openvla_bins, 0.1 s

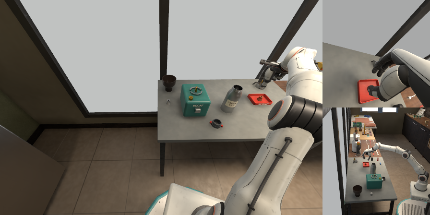R 661 -157 820, 7 60 79, 51 -71 49, 43, tips 21 34 177, 34 99 178, 8 99 177, -14 58 90, -31 56 81. Base. Camera 633, 0 -70 -72

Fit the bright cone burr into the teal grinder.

111 123 122 127 123 123 82 128 128 128 128 128 128 129 129 128 128 128 129 128 128 129 128 128 128
